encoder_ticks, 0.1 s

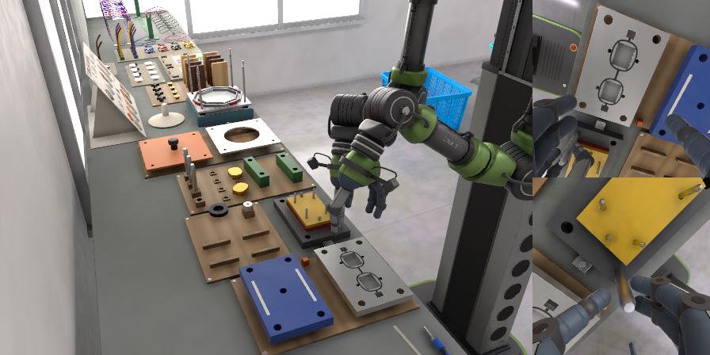R joints -34 0 111 9 -80 165, 415 17 86, -9 -10 -99, -64 -76 13, 19, tips 0 -18 145, 12 17 147, -12 18 147. L joints -13 -2 127 -17 -88 -157, 467 165 166, 0 0 -100, 97 26 0, 87, tips 0 53 145, 12 -51 147, -12 -51 147. Torso joints 686. Base. Camera 884 830 737, -28 -81 -52, -94 34 -3
1662,2049,3316,2147,1135,3923,19,0,-18,145,12,17,147,-12,18,147,1899,2023,3493,1849,1042,259,87,0,53,145,12,-51,147,-12,-51,147,686,0,0,2048

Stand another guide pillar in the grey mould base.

1668,2069,3358,2149,1073,3928,19,0,-19,145,12,18,147,-12,18,147,1899,2023,3493,1849,1042,259,88,0,53,145,12,-51,147,-12,-52,147,686,0,0,2048
